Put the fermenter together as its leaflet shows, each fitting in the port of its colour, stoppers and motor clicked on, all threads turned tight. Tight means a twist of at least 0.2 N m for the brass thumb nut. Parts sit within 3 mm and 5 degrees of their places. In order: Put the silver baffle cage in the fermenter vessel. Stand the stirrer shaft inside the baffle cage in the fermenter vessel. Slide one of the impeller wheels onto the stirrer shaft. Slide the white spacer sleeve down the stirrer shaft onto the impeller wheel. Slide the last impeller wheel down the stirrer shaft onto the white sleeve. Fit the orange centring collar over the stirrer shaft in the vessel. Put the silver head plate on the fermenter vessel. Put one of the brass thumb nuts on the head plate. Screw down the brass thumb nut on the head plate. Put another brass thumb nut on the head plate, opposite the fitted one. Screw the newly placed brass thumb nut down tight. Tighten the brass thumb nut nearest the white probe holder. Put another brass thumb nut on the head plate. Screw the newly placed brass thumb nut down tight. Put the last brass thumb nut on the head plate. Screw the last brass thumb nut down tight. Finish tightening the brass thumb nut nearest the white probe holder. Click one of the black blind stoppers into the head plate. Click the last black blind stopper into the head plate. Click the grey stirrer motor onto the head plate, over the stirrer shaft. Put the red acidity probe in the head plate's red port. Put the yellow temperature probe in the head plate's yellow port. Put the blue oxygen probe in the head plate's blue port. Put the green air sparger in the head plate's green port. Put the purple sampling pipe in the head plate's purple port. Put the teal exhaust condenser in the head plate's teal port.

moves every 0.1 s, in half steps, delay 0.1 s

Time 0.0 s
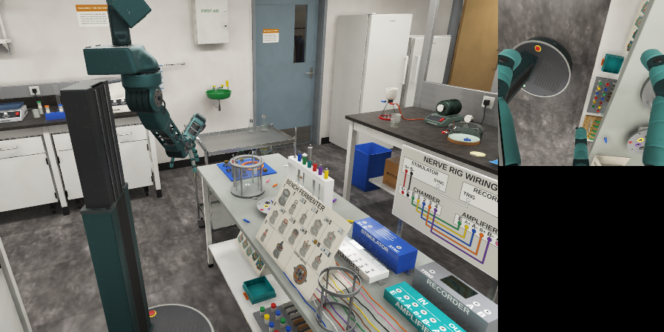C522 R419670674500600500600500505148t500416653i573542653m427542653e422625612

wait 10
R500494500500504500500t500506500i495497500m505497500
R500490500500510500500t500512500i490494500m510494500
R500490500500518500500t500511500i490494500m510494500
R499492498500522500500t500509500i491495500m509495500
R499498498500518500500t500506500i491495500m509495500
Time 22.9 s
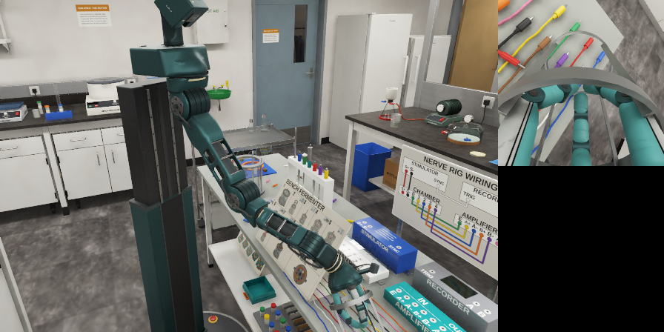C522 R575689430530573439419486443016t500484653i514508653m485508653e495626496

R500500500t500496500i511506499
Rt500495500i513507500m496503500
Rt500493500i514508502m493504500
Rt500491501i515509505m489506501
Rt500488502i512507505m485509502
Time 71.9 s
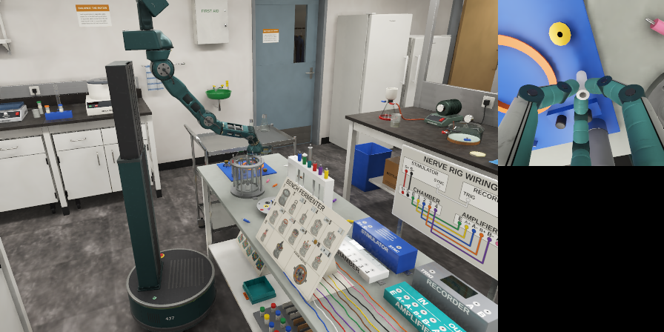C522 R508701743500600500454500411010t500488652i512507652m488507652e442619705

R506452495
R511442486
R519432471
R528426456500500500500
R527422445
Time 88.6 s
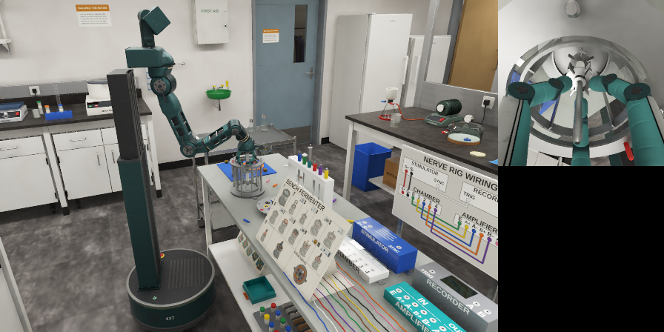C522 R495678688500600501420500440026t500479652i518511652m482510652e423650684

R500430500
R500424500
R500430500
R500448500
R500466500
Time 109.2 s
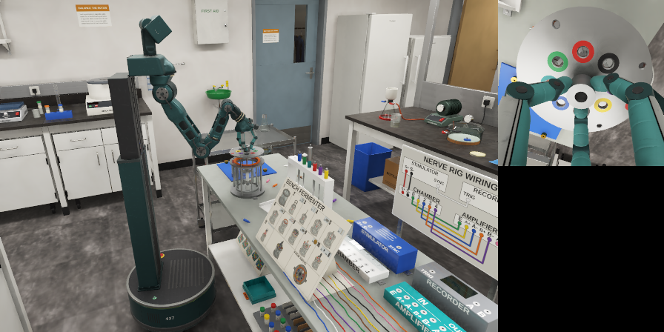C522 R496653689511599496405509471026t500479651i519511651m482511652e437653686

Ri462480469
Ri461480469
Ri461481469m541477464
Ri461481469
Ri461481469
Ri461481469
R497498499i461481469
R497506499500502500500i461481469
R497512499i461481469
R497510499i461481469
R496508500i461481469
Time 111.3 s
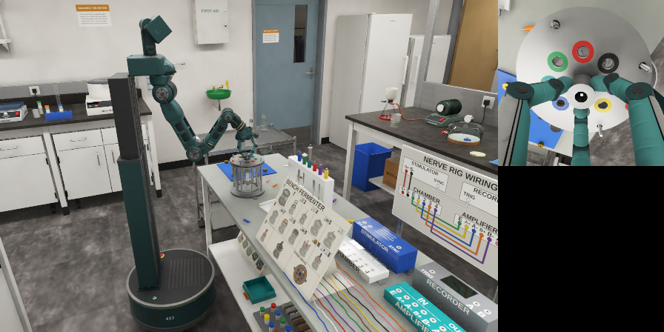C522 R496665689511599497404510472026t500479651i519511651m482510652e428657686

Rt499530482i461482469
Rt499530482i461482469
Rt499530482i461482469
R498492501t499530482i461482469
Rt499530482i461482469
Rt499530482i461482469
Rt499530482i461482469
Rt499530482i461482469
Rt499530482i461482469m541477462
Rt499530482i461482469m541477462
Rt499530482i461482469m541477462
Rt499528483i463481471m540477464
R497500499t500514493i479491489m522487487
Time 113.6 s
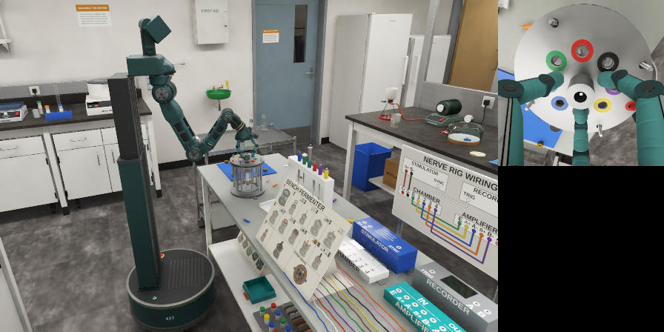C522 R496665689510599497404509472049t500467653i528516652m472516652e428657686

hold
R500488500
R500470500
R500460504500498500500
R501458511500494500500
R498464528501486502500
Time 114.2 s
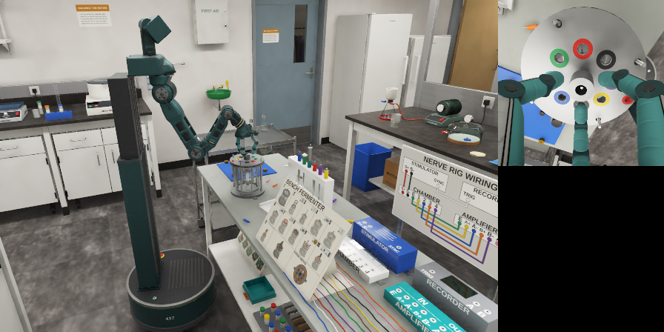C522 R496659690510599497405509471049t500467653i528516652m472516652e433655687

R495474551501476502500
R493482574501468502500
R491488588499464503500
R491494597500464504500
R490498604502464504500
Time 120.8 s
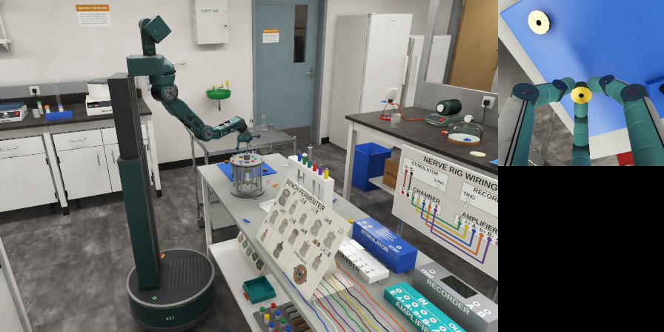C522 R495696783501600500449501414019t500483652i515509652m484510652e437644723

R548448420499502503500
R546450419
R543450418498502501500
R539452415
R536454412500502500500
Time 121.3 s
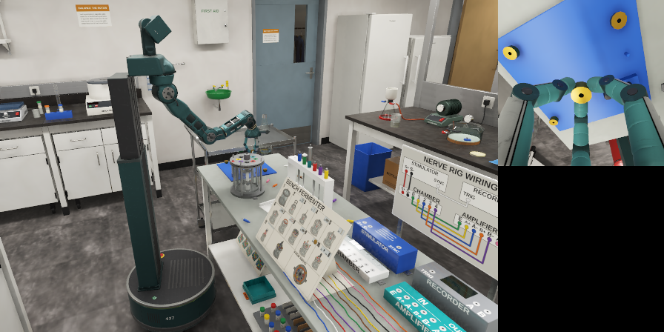C522 R507683761500600500447500415019t500483652i515509652m484510652e444644713

R532456409500502500500
R529458407498502501500
R526458406498502501500
R524460405
R519462405500502500500
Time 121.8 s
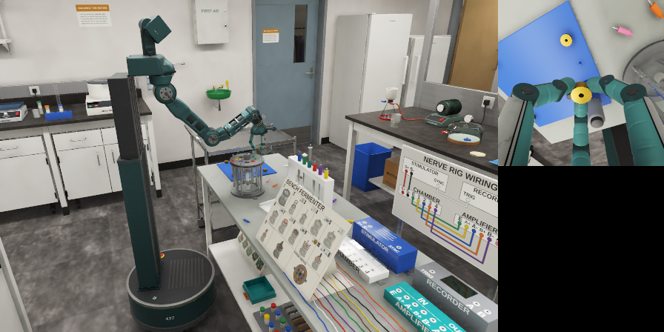C522 R515672737500600500446500416019t500483652i515509652m484510652e449643703

R514464403500504500500
R510466400
R505468398498502501500
R502470397498502501500
R499474399
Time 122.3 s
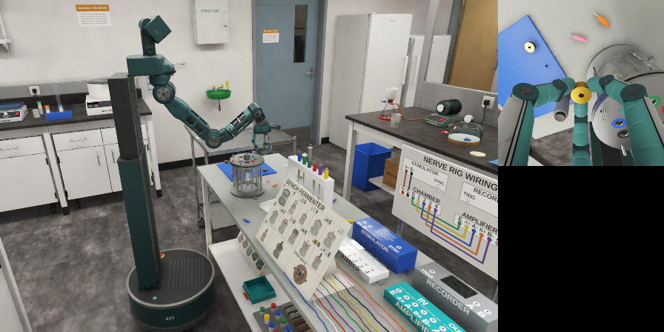C522 R518662710500600500444500417019t500483652i515509652m484510652e453641690

R494476399500502500500
R490478403
R489482410498502501500
R490492432
R491502458
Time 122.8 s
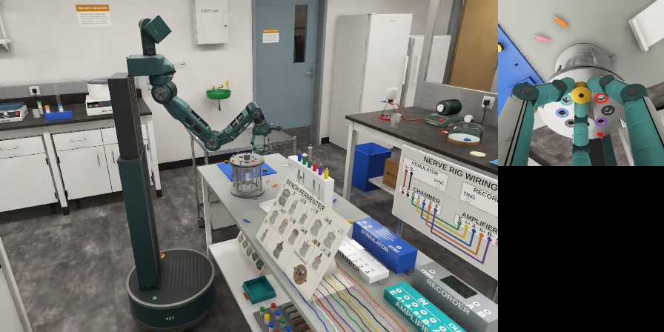C522 R516657685501600500443500418019t500483652i515509652m484510652e454640677

R496512482
R498514496
hold
R500502500500502500500
R500500500
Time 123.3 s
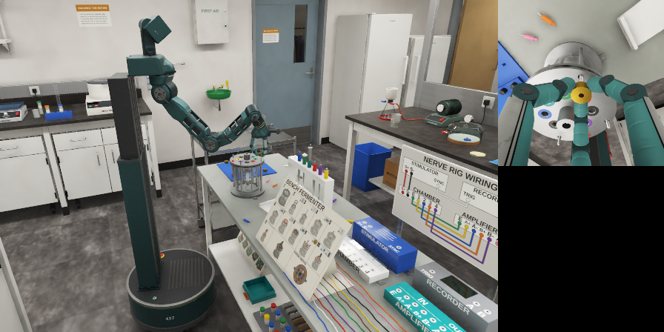C522 R515659681500600500443500418019t500483652i515509652m484510652e453641676

hold
R501502502
R503508501
R503514501
R500518500
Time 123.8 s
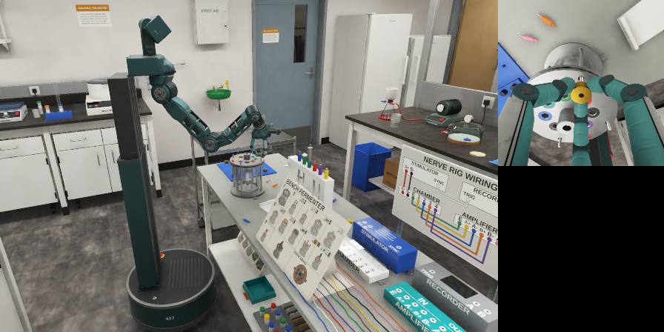C522 R515661681500600500442500419019t500483652i515509652m484510652e452642676

R500518500
R500518500
R500516500
R500512500i484492491m516490490
R500506500
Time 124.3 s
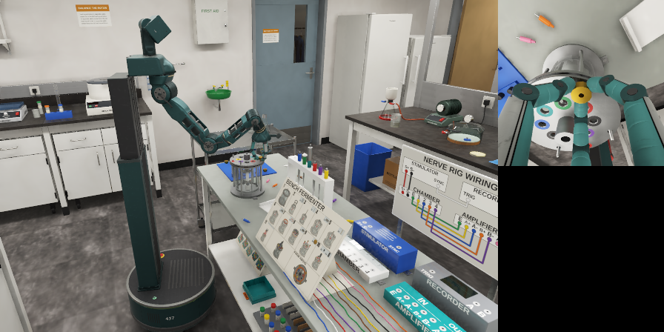C522 R515665681500600500442500419019t500483652i515509652m483510652e450643677

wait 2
Rt500508496i489494494m511493494
Rt500502499i497498499m504498499
Rt500499500i501500500m499500500
Rt500499500i501501500
Rt500498500i501501500m499501500
Rt500498500i502501500m498501500
Rt500493500i506504500m495503500
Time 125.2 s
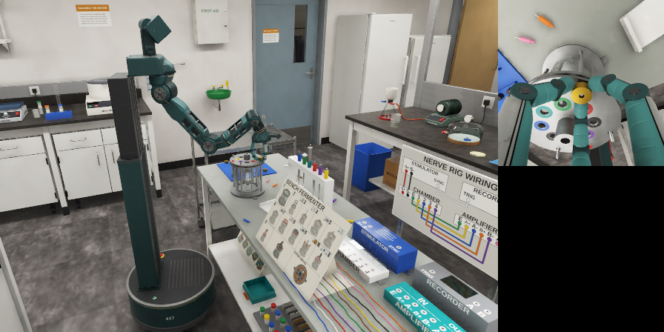C522 R515665681500600500442500418024t500480652i517510653m481511652e450643677

Rm494503500
Rm496502500
Rm499500500
Rt500499500
R500498500
R500498500502498499500
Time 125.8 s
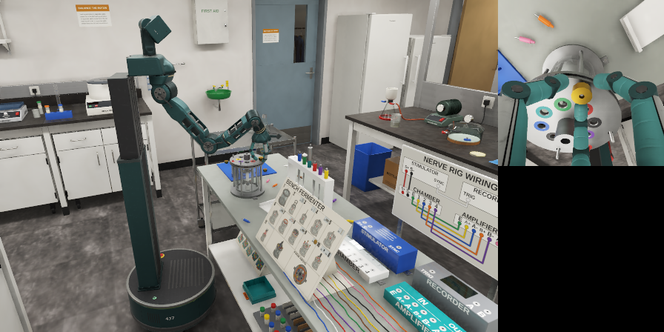C522 R515665681500600500442500418036t500474652i523513653m477513652e450643677

R496496497512488492500
R491498495521480488500
R483500488515484491500
R482500480507494497500
R497500470
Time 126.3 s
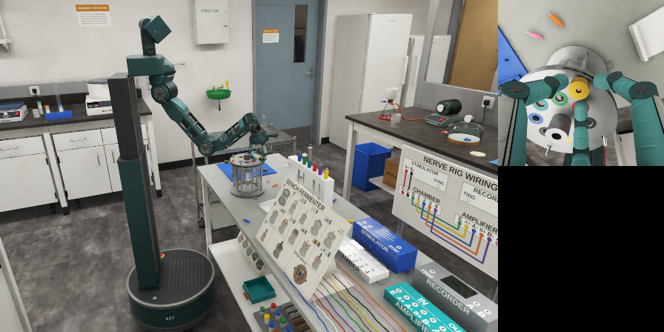C522 R513665679506599511452512413038t500472653i523513653m477513652e447645673

R518500467
R527500492t500506499
R528500522t500508498
R528500544t500506499
R520500548t500501500
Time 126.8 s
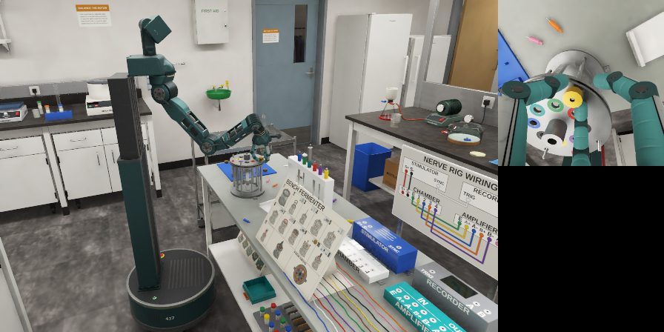C522 R518665680505599511451512414039t500475652i523513653m472516653e451642673

R494500534t500499500m505497499
R465502514m508495498
R447502501m505497499
R450500493m501499500
R473502475i494497498
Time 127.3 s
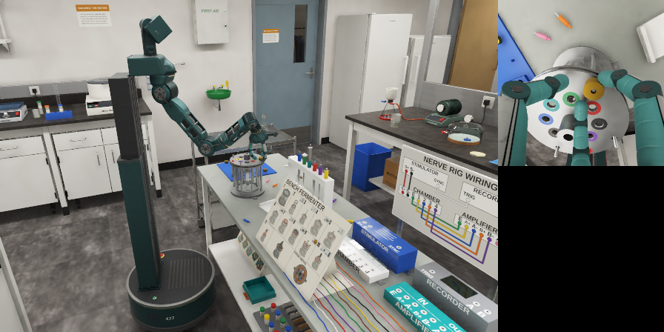C522 R511665684507599511451512414041t500474652i530517654m478513652e445647675

R504500463i491495497
R528500456
R533502462i499499500
R534502488
R530500521t500507499
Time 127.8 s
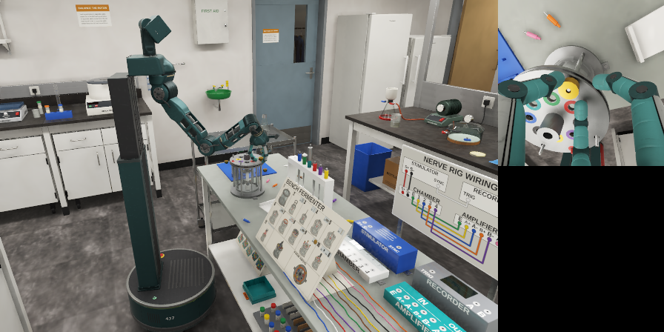C522 R516665677506599511451512413037t500471653i522513652m478513652e449643671

R528498544t500504499
R519498549t500501500
R493500537t500499500
R466502516m509495497
R447502501
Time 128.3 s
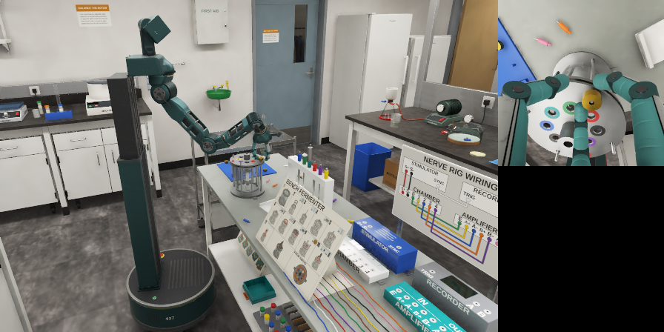C522 R516665685506599510451512413036t500474652i523513652m477513653e449644675

R449500491m501499500
R471502476
R503500463i491495498m499501501
R526500457
R533502462i498499499
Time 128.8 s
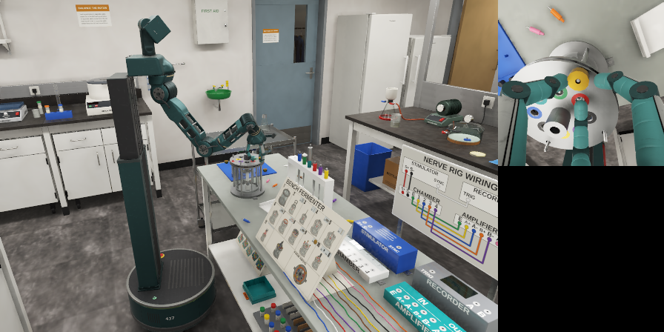C522 R512665679506599511452513413038t500470653i522513653m478513653e447645672

R534502488i501500500
R532500520t500507498
R528498544
R519498549t500501500
R493500537
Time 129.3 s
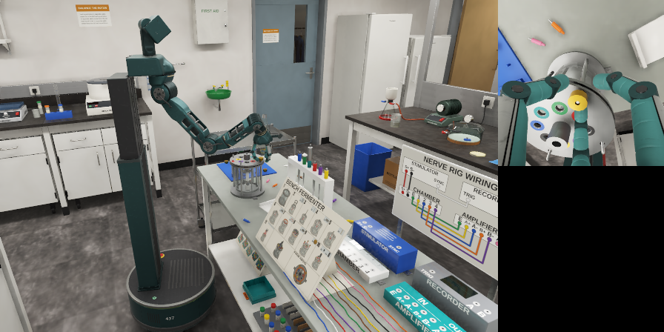C522 R519665682505599511451512413041t500475652i523513652m470517654e451642674

R466502516m509495497
R447502501t500499500m505497498
R449500491m501499499
R470502474i494497498m499500500
R503500463i490494497
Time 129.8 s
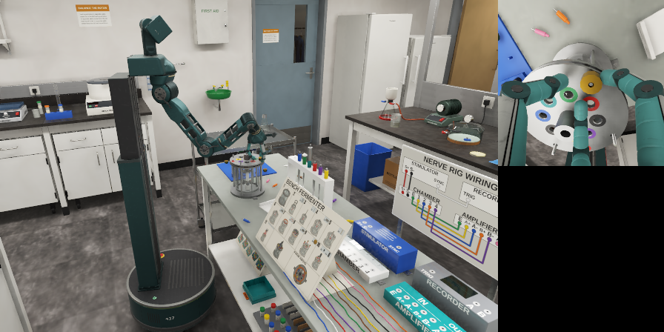C522 R510665682507599511451513413041t500473652i529517654m478513652e445647674

R524500458i490494497
R533502462i497498499
R534502488t500505499i501500501
R530500521i502501501
R528498544t500504499
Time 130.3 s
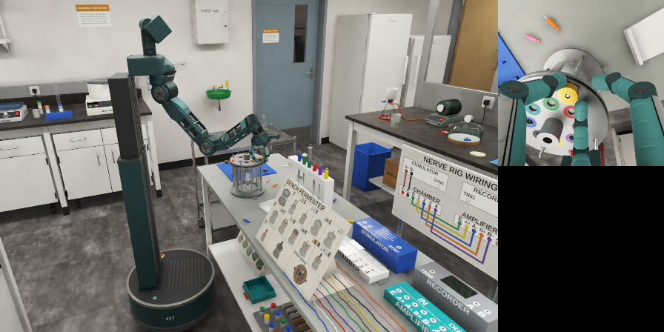C522 R517665678505599511451512414036t500473653i522513652m477513652e450643672

R519498549t500501500
R493500537
R467502515t500499500m508495498
R449502500
R449500491m501499500
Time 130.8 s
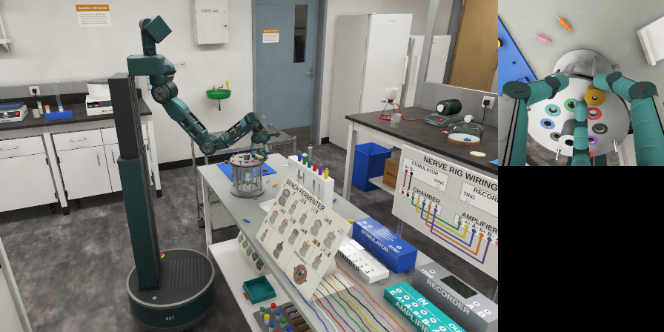C522 R514665685507599510451512413039t500474652i527516654m478513652e447646675

R470502474
R503500463i491495497
R523500456i491495497
R529502464i497498499
R522502496t500505499i500500501
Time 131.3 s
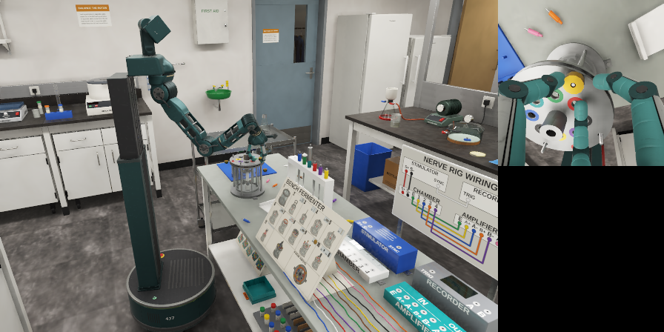C522 R514665677506599511452513413038t500468654i521512652m478513652e448644671

R507500528t500507498
R498498529t500506498i501501500
Rt500501500
R500500504
Rt500498501
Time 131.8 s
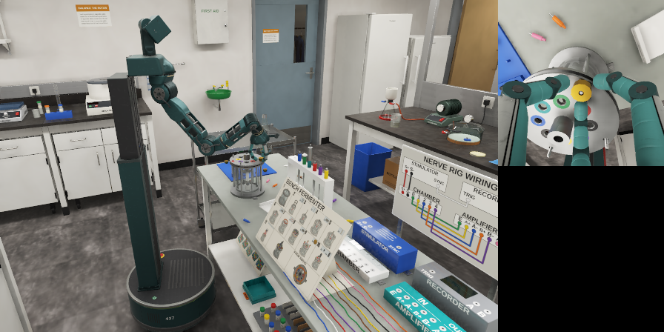C522 R515665681506599511451512414035t500475652i523513652m478513652e448644673

hold
hold
hold
R500498500
hold
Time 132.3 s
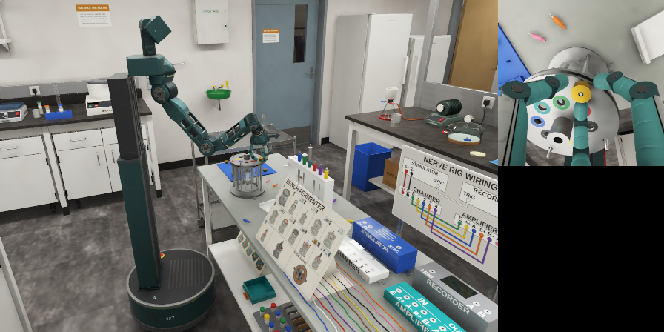C522 R515665681506599511451512414036t500474653i523513652m478513652e448644673

hold
hold
R510500493
R523500492
R527500511
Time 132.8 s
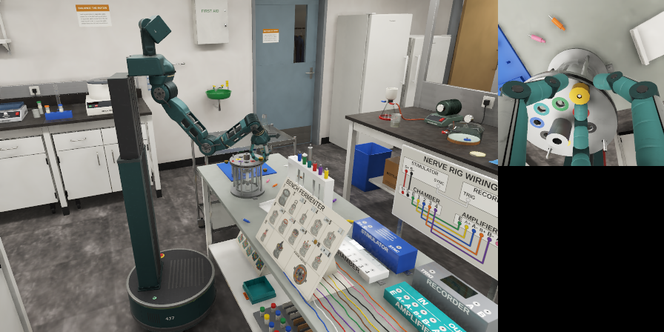C522 R517665680506599511451512414037t500474653i523513652m476514653e450643673

R523500531
R498502529
R467502515m508495498
R446502503m507496498
R447500496m502499500
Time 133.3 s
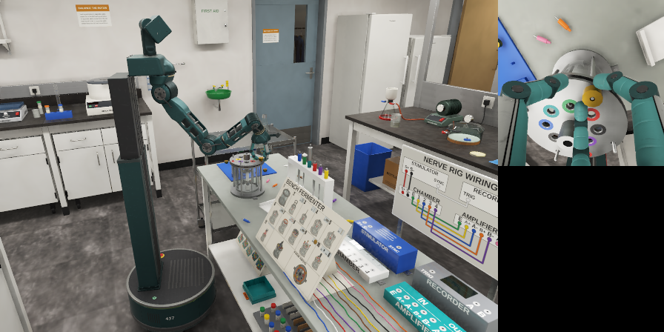C522 R514665684507599510451512414039t500474653i527516653m478513652e447646675

R470502479
R503500463i491495498m499501500
R523500456i490494498
R530500460i496498499
R532502487t500505498i499500500
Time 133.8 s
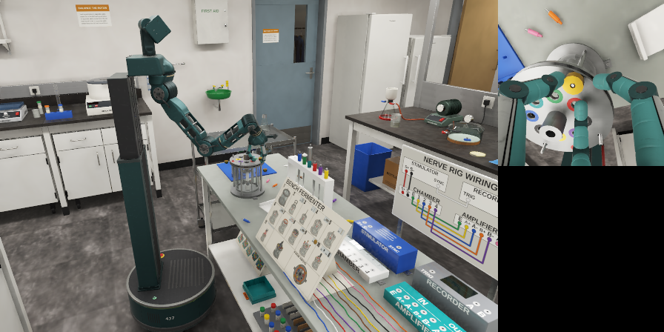C522 R514665677506599511452513413039t500468654i521512652m478513652e448644671

R531502519t500508497i502501500
R527500543
R520498548t500501500
R497500541t500499501
R470502521m508495498
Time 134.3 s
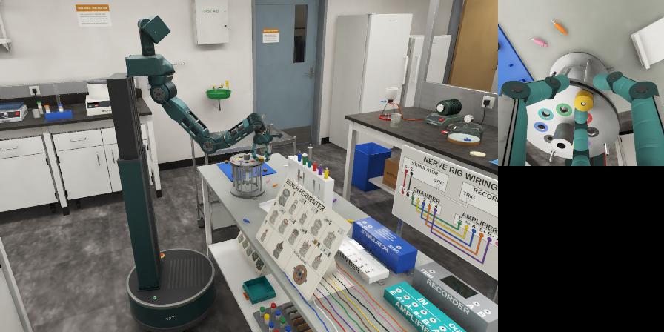C522 R518665684506599511451512413039t500474652i523513652m473516653e451643675

R448504502
R447500492m502499500
R469502477
R501500464i491495498m499501500
R522500457i490494498
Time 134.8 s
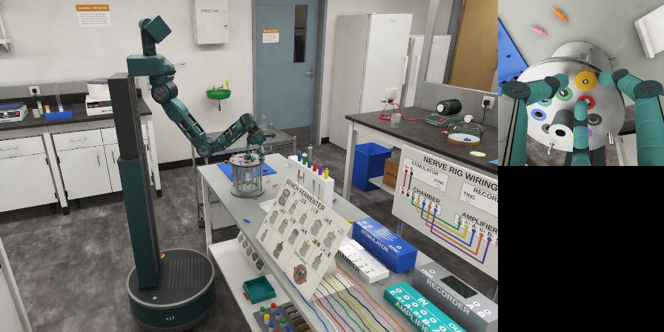C522 R511665680506599511451513414037t500474652i525515653m478513652e446646673

R531500459i496497499
R535502486i499500500
R531502519t500507498i502501500
R527500543
R520498548t500501500m500500501
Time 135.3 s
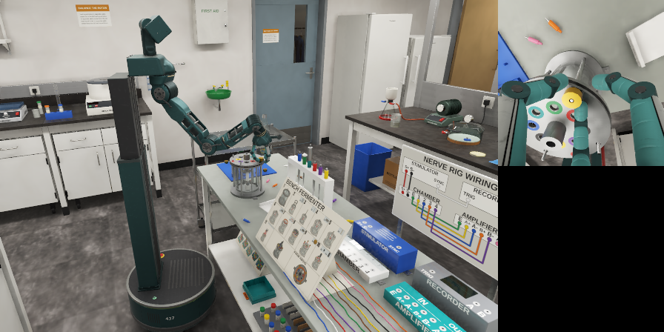C522 R518666679505599511451512414038t500474652i522513652m473516653e451642673

R496500539
R470502521t500499500m508495498
R451504503
R447500492
R468502475m500500501
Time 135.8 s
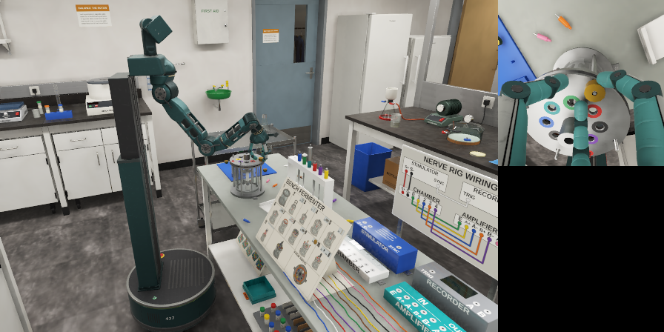C522 R512666684507599510451512413041t500474652i530517654m478513652e445647675

R501500464i491495498
R522500457i491495497m499500500
R531500459i496498499
R535502486i500500501
R531502519t500507498i501501501
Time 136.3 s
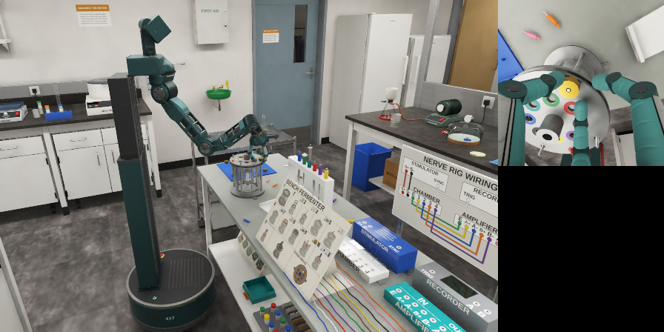C522 R516666677506599511451512413037t500471653i522512652m478513652e449643671

R527500543t500505499
R520498548t500501500m500500501
R497500541
R470502521m508495499
R450504502
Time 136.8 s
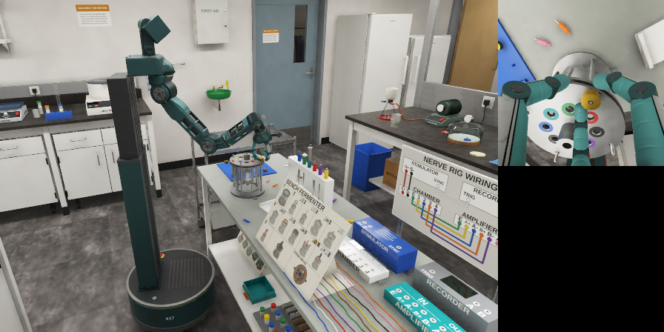C522 R516665685506599510451512413036t500474652i522513653m476514653e449644675

R447500492m502499499
R467502476
R501500464i491495497m499501499
R523500456i491495497m499501500
R532500460
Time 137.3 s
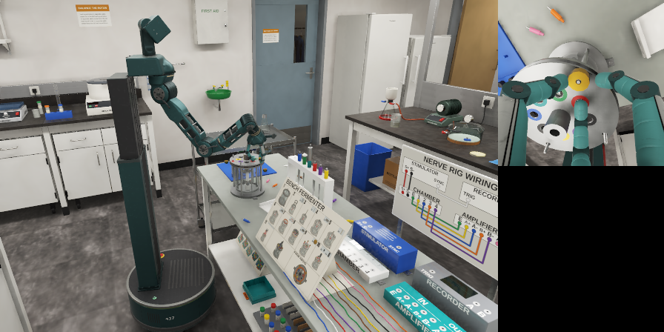C522 R512665679506599511452513413038t500470653i522513652m478513652e447645672

R533502486i500500501
R530502517t500507498
R527500543i502501501
R522498547t500501500
R498500528
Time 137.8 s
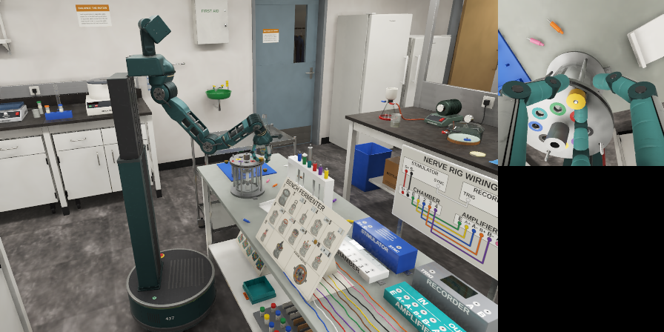C522 R519665682505599511451512413041t500475652i523513653m470517654e451642674

R474502497t500499500m509495498
R474504483t500499500m508496498
R488500488m502499499
hold
Rm499501500
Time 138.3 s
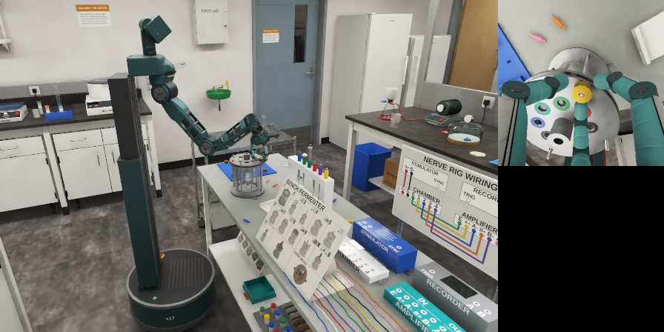C522 R515665681506599511451513414035t500474652i523513653m478512652e448644674

Rm499501501
hold
R501500502
hold
hold
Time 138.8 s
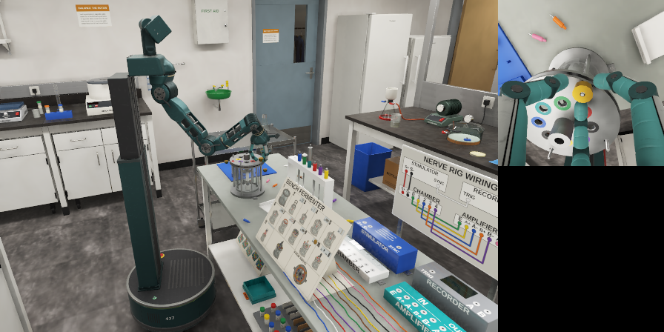C522 R515665681506599511451512414036t500474652i523513653m477513653e448644674

R499484503
R502470504
R511468510
R520480519498500501500
R537496540496500502500
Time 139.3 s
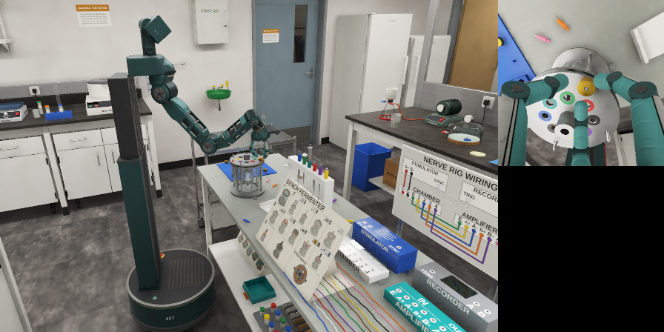C522 R517660683506599510451512414036t500474652i523513653m477513653e452642674

R551510562496500502500
R555520578496500502500
R552526586496500502500
R543532590496500502500
R535536592496500500500
